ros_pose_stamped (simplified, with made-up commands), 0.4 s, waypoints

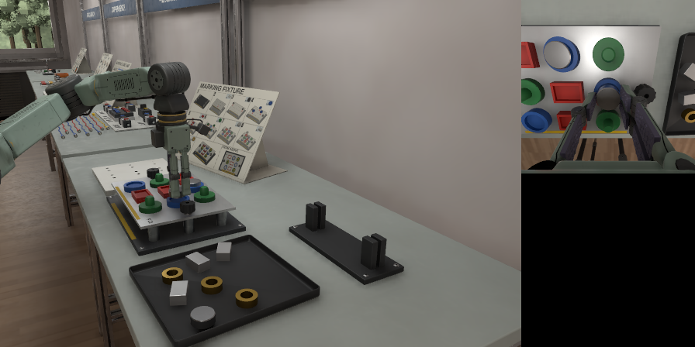R 628 -145 962, 0 0 -100, -18 -98 0, 38. Base. Camera 179 -1015 1305, 59 74 -31, 78 -63 0
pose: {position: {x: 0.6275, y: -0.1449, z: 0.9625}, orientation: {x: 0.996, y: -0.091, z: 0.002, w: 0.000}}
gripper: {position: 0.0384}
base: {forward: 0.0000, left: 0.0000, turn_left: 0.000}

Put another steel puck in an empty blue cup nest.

pose: {position: {x: 0.6278, y: -0.1449, z: 0.9593}, orientation: {x: 0.996, y: -0.091, z: 0.002, w: 0.001}}
gripper: {position: 0.0276}
base: {forward: 0.0000, left: -0.0001, turn_left: 0.000}
